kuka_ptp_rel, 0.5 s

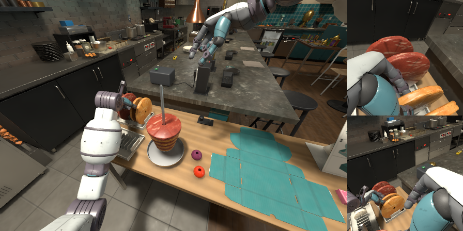R joints 152 50 -108 110 120 -43 41, 667 -27 501, -25 52 -82, 91 42 0, 31, tips 21 23 153, 21 94 155, 9 54 93. L joints 50 15 3 111 6 -89 81, 814 324 153, 53 -46 -71, -44 -87 23, 13, tips 22 -41 153, 31 -74 154, 6 -75 154. Torso joints 432. Base. Head 6 41. Camera 223 9 623, 75 8 -66, 10 -99 0

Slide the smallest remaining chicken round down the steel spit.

R: PTP_REL {A1 0.00, A2 -0.06, A3 -0.02, A4 -0.01, A5 -0.02, A6 0.02, A7 0.05}
R: GRIP(30.5)
L: PTP_REL {A1 3.98, A2 0.76, A3 -6.37, A4 3.36, A5 -12.81, A6 -5.89, A7 4.58}
L: GRIP(0.0)
